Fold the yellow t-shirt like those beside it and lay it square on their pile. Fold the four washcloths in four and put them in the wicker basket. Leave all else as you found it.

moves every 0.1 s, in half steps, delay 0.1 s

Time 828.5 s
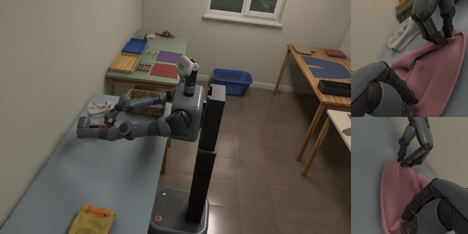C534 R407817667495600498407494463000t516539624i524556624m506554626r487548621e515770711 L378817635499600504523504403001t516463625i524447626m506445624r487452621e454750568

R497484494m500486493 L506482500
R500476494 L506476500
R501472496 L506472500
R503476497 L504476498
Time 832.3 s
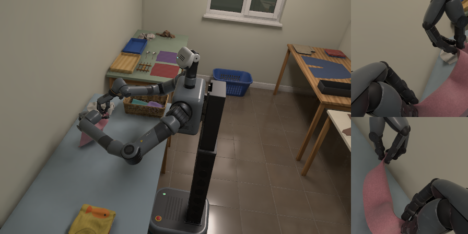C534 R402769638494600498405493469000t516539624i524555624m506554626r487548621e494753702 L385769601480595524561531427000t515463624i524447626m506444625r487452621e469738509

R478462436499504504500 L498464426506478505500
R476468436 L494468428501480501500
R470470436499504501500 L488472431498482496500e522480471
R463474437 L481474433496482493500e517504488
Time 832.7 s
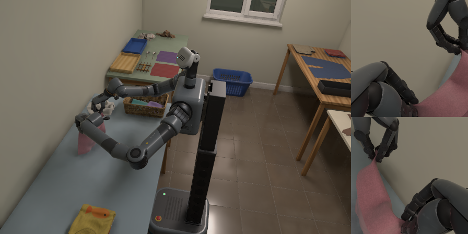C534 R396761624492600497404492472000t516539624i524555624m506554626r487548621e483750692 L384761586475594522571534438000t515463624i524447626m506444625r487452621e476733499

R456476439500504500500 L477478434494482492500e514534505
R453482445 L476482438493482493500e508546518
R455488449500502503500 L476488444493482493500e502540521
R459492459500502503500 L476494455493486490500e491522521
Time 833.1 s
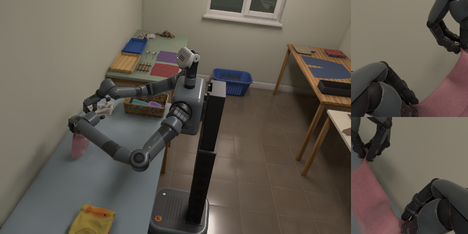C534 R387758612492600498404492474000t516539624i524555624m506555626r487548621e474744680 L379758572477596515580527447000t515463624i524447626m506444625r487452621e478741502

R465496467499504501500 L475496465493490487500e479504522
R470500474 L474498472491492486500e474492519
R471500478 L474498478491492486500e472484518
R475498482 L477500484491494489500
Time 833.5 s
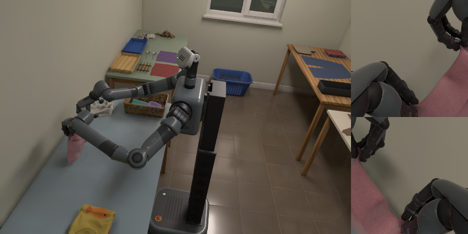C534 R380757605492600498403492475000t516539624i524555624m506555626r487548621e470740672 L374757565486599509586516451000t515463624i524448626m506444625r487452621e473740506

R480498486 L480500489493496490500
R490500493501502501500 L489500495
L499498499499498499500
hold
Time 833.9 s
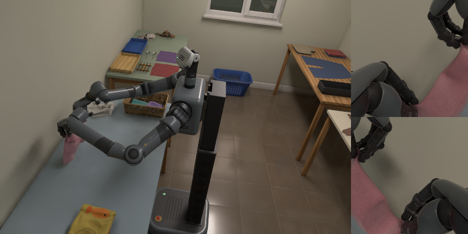C534 R377757604492600499403492476000t516539624i524555624m506555626r487548621e469738670 L371757563491599505588511453000t515463624i524448626m506444625r487452621e470738508

hold
hold
hold
hold
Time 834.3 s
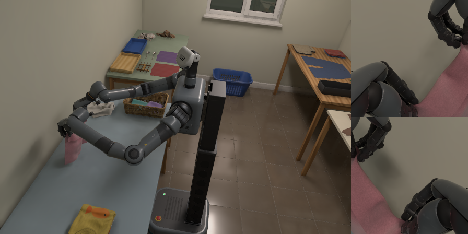C534 R377757604491600498403491476000t516539624i524555624m506555626r487548621e469738670 L371757563491599505588511453000t515463624i524448626m506444625r487452621e470738508

hold
hold
hold
hold
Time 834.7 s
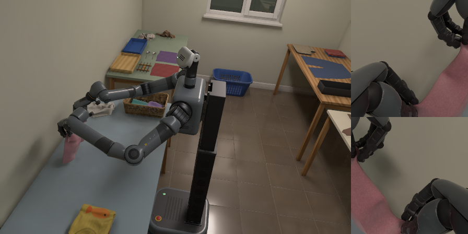C534 R377757604491600498403491476000t516539624i524555624m506555626r487548621e469738670 L371757563491599505588511453000t515463624i524448626m506444625r487452621e470738508

hold
hold
hold
hold
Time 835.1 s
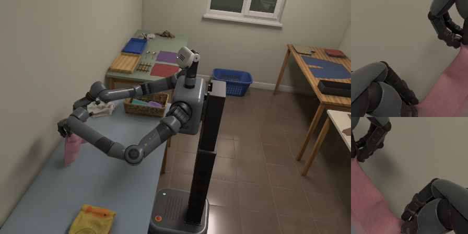C534 R377757604491600498403491476000t516539624i524555624m506555626r487548621e469738670 L371757563491599505588511453000t515463624i524448626m506444625r487452621e470738508

hold
hold
hold
hold
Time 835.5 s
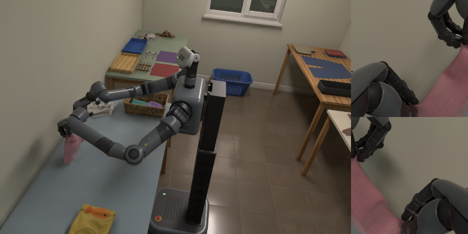C534 R377757604491600498403491476000t516539624i524555624m506555626r487548621e469738670 L371757563491599505588511453000t515463624i524448626m506444625r487452621e470738508

hold
hold
hold
hold
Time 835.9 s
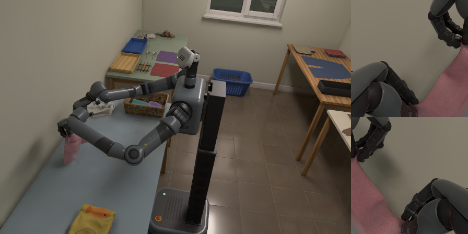C534 R377757604491600498403491476000t516539624i524555624m506555626r487548621e469738670 L371757563491599505588511453000t515463624i524448626m506444625r487452621e470738508

hold
hold
hold
hold
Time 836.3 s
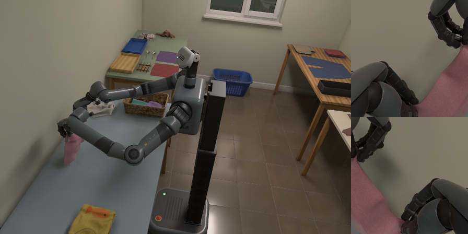C534 R377757604491600498403491476000t516539624i524555624m506555626r487548621e469738670 L371757563491599505588511453000t515463624i524448626m506444625r487452621e470738508

hold
hold
hold
hold
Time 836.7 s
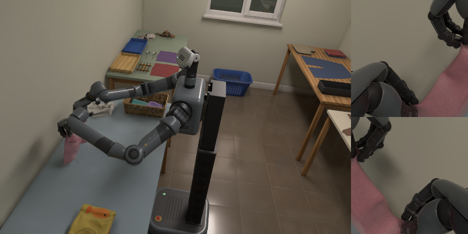C534 R377757604491600498403491476000t516539624i524555624m506555626r487548621e469738670 L371757563491599505588511453000t515463624i524448626m506444625r487452621e470738508

hold
hold
hold
hold
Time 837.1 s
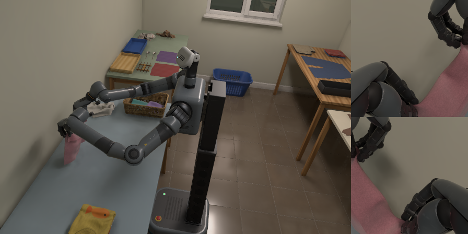C534 R377757604491600498403491476000t516539624i524555624m506555626r487548621e469738670 L371757563491599505588511453000t515463624i524448626m506444625r487452621e470738508

hold
hold
hold
hold
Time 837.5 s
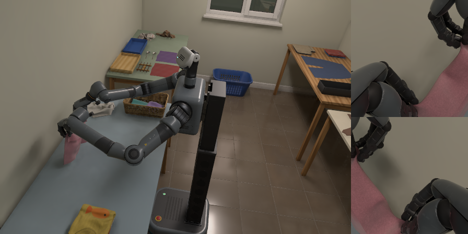C534 R377757604491600498403491476000t516539624i524555624m506555626r487548621e469738670 L371757563491599505588511453000t515463624i524448626m506444625r487452621e470738508

hold
hold
hold
hold
